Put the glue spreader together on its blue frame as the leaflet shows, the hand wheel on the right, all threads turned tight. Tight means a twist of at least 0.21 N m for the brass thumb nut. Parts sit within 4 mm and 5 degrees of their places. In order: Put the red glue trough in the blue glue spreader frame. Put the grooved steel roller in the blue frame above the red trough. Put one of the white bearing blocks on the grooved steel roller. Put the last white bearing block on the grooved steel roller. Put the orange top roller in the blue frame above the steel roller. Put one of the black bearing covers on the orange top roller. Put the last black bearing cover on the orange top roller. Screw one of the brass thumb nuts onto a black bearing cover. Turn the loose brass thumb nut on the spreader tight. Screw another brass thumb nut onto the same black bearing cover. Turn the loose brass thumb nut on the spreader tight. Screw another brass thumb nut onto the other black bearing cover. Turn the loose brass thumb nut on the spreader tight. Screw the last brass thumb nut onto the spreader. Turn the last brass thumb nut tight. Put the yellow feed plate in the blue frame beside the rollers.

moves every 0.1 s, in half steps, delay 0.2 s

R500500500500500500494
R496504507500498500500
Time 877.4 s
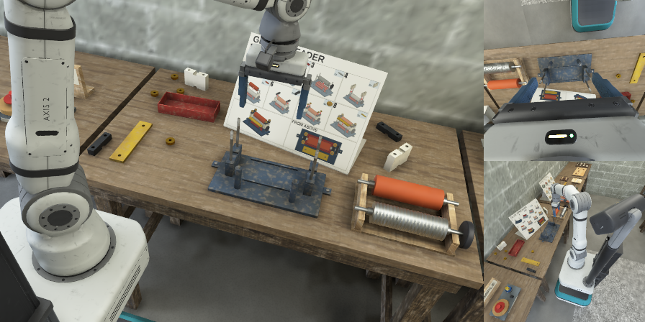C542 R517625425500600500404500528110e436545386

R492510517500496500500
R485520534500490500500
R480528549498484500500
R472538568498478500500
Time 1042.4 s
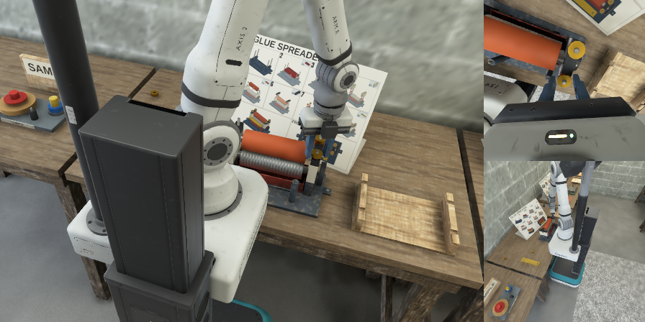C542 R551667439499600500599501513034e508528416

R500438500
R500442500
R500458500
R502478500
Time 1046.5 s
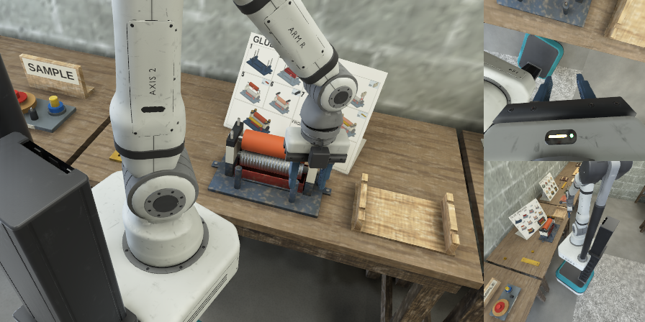C542 R534648396500600500600500507048e472525374

R431498577502426502500
R433504574502426502500
R436508572502426502500
R438512571502426500500
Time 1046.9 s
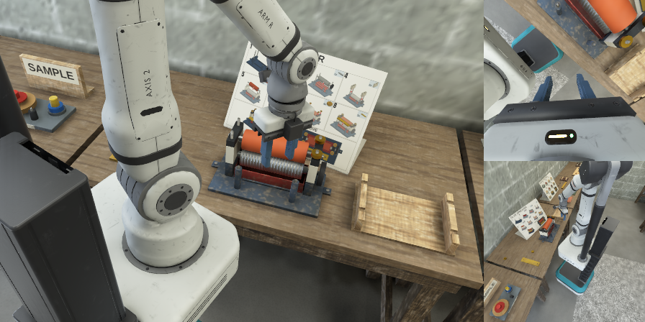C542 R520646411500600499585501553048e465525371

R441516567502426500500
R441518565502426502500
R444520564502426502500
R444520564502426500500
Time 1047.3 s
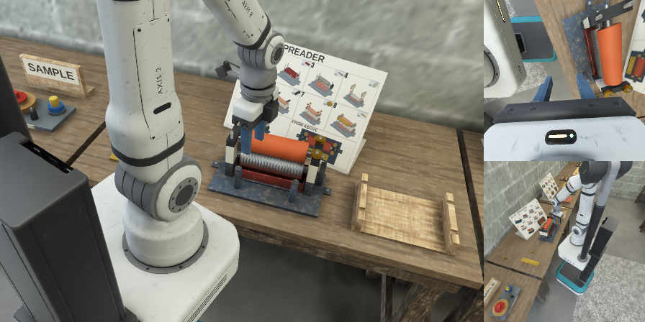C542 R508649425501600499547500588048e467525372

R446522562502426500500
R446524562502426502500
R446526562500426502500
R446526562500426500500
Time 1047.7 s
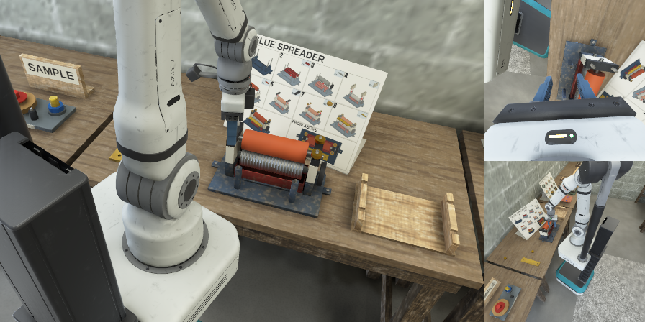C542 R496653438501600500496500600048e471525379

R446526560502426500500
R446528560502426502500
R446530560502426502500
R446532564502426500500
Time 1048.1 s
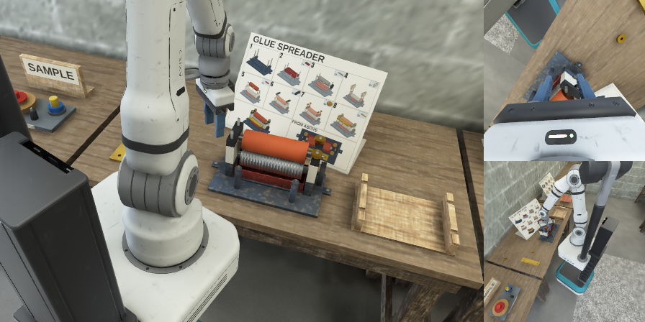C542 R485658450501600500447501585048e472527391

R444532564500426500500
R442536563500426500500
R441538565500426502500
R441542567502426502500
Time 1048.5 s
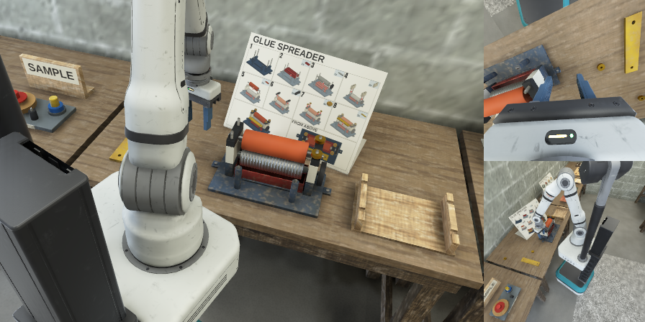C542 R474664462501600499412501547048e471530405

R439546569502428502500
R436552570502430500500
R439556569502434500500
R449556557500446500500
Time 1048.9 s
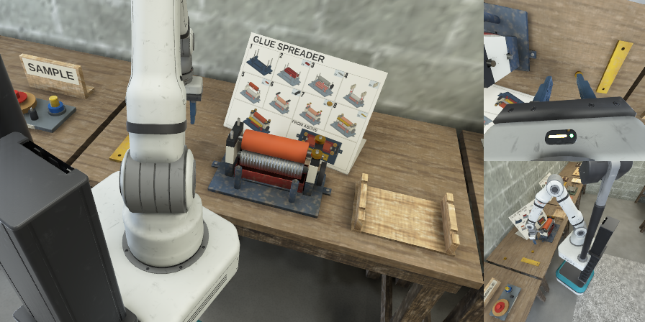C542 R460675478500600500400500490048e464540425

R465552542500460500500
R481542523502476500500
R492532509502486500500
R498518502
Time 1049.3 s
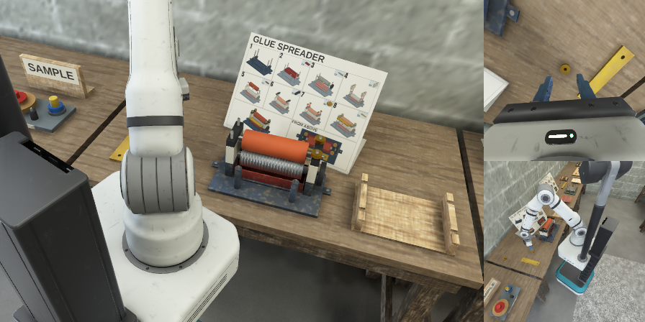C542 R452685487500600499408500462048e460547435

R500510500
hold
hold
R500500500
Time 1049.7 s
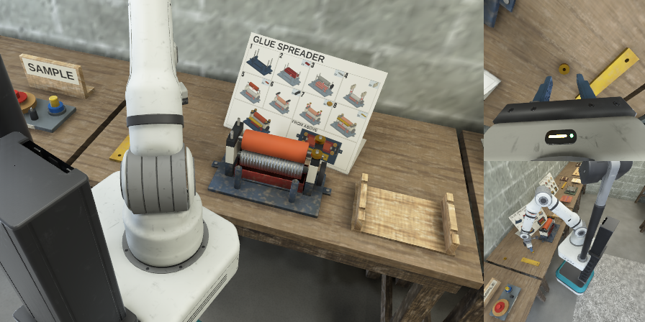C542 R452688487500600500409500458048e459550439

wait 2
R500514498
R500528498
R503540496500500502500
R503542496
R501542496
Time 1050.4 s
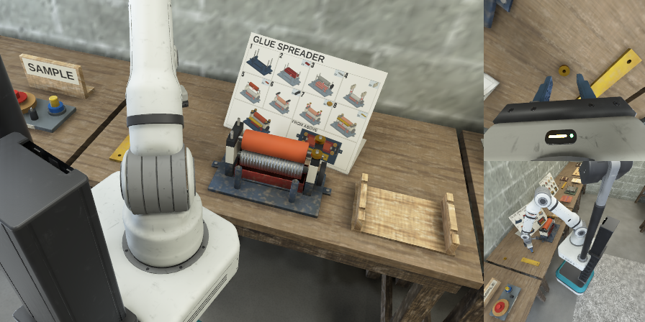C542 R452691487500600500409500458048e458552441

R500536500
R500526500
R500514500
R500506500
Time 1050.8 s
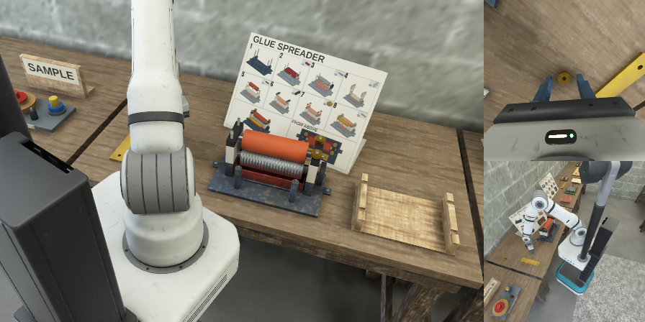C542 R452699487499600500409499458048e458557446

hold
R500500500
R500500500500500500468
hold
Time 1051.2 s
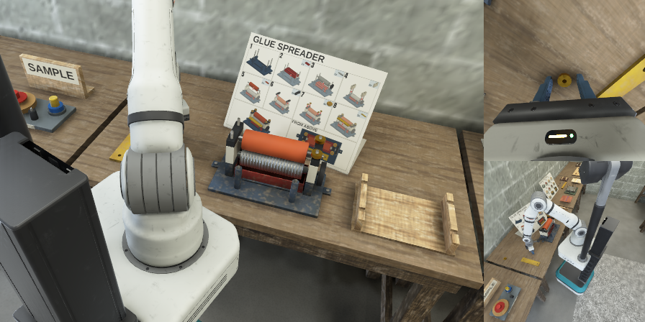C542 R452702487499600500409499458048e458559447

hold
hold
hold
hold
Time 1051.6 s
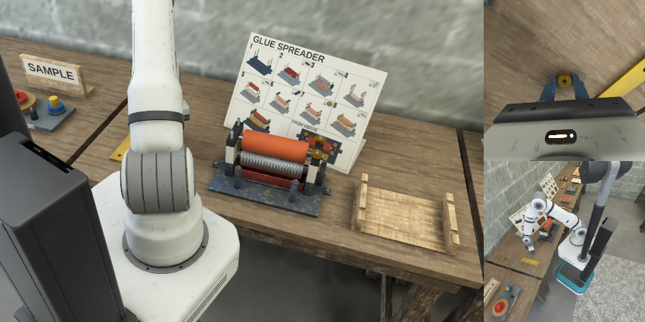C542 R452702487499600500409499458028e458559447

hold
hold
R500486500
R500470498
R505450497500490500500
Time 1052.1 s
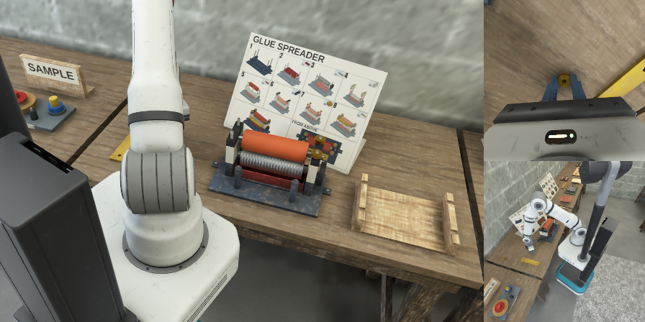C542 R452702487499600500409499458025e458559447

R511436494500478500500
R529424490500458500500
R546418483500442500500
R556424479500434498500
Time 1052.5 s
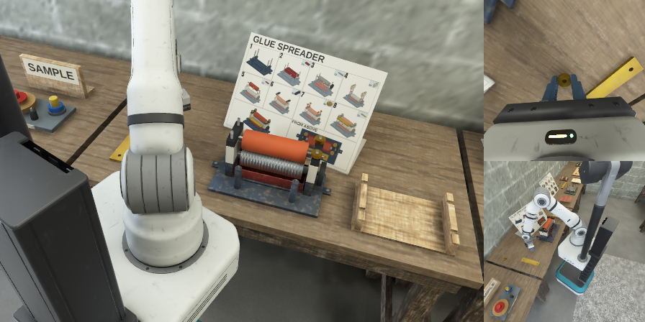C542 R454691486499600500414499449025e459553441

R556432479500432498500
R554440479498430498500
R556442479498428500500
R556446479500428500500
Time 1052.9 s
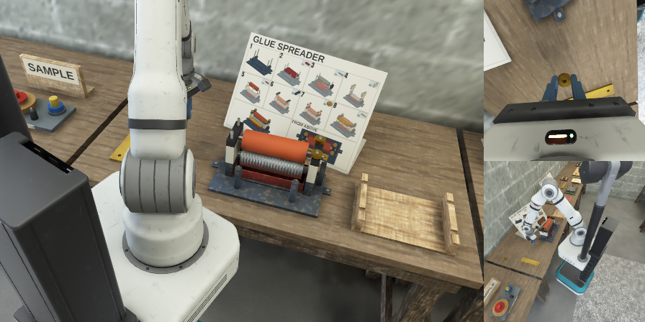C542 R466674482500600500452500413025e467540426

R553448481500430500500
R553450481500430498500
R556450479500430498500
R560450478500430498500
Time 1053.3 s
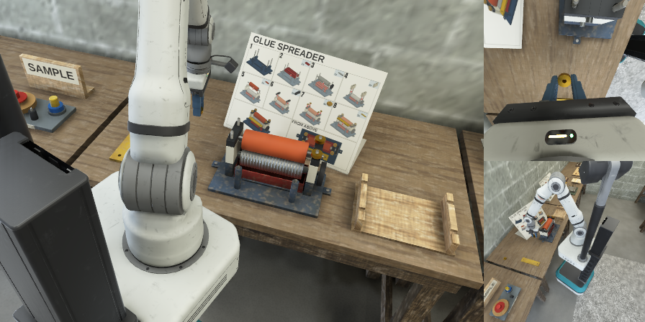C542 R476665478499600500493500400025e471536419

R562448476500430500500
R569448474498430500500
R573452472498432498500
R569468474500442498500
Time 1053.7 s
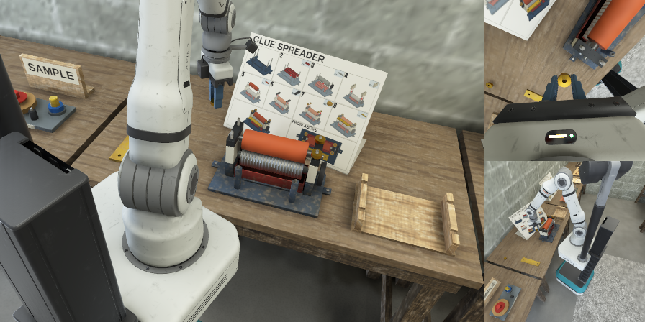C542 R488654473499600500542500409025e475532409

R556488479500456500500
R533508487500474500500
R515520495500486500500
R502518498
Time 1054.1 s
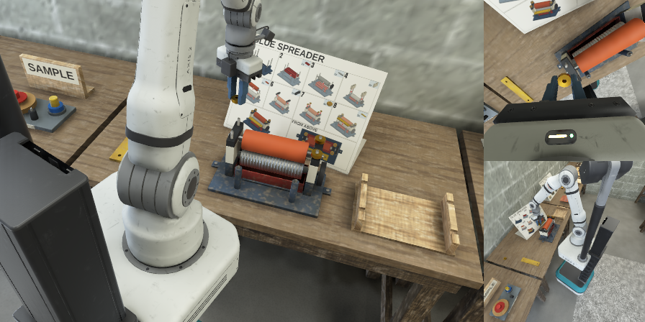C542 R501649468499600500572500431025e478530402

R500510500
R500504500500500498500
hold
hold
